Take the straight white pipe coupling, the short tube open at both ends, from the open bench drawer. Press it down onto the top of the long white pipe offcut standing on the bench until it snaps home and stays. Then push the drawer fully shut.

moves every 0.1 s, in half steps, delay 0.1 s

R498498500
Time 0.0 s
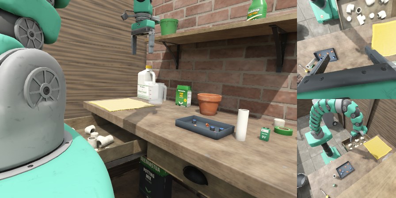C510 R491483449500600501435500576110e475406393

hold
R498500500500498498500
R492508499503496496500
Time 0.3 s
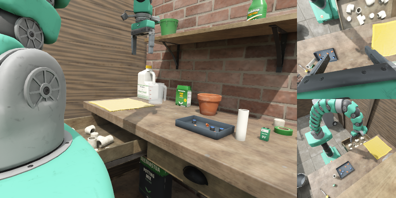C510 R491484449500600501435500576110e475406393

R484518499505492495493
R472530500505486493500
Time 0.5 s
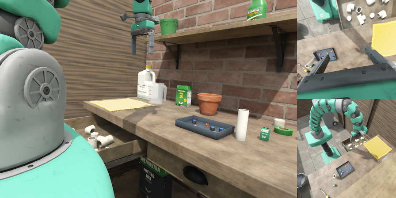C510 R490485450502600502434500575110e474406392

R461542504509480491488
R453554503514474488500
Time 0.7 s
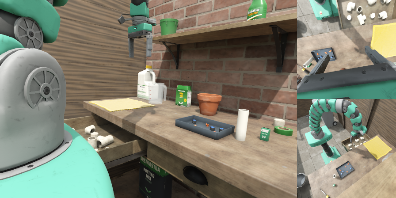C510 R487489450505600504429500571098e470406391

R449558502516472486495
R445562503518472489500
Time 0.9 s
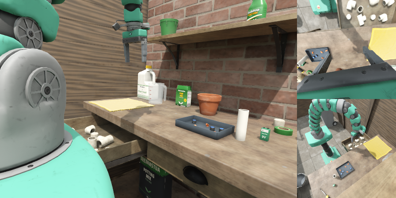C510 R482496450509599510422501563093e464407389

R442564505518470491494
R443564503520470491500
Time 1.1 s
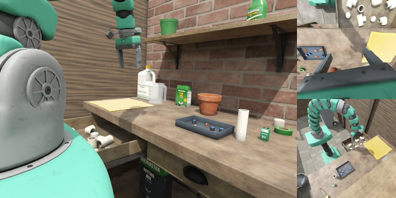C510 R476503451512598518416500554087e459409388

R441562505520470491495
R442560505522470491500
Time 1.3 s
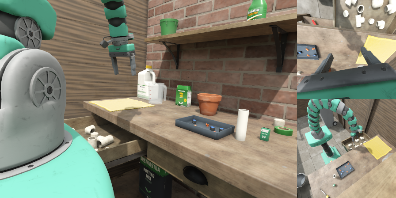C510 R469511451513596526410500545082e454412388

R442562505521470493494
R441562505521470495500
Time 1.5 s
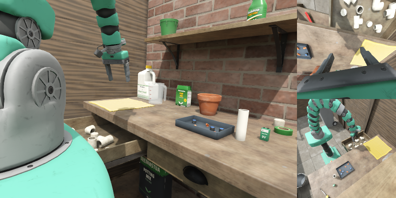C510 R463518452513593534406501534076e449415387

R438562506521470497495
R439564504521470497500
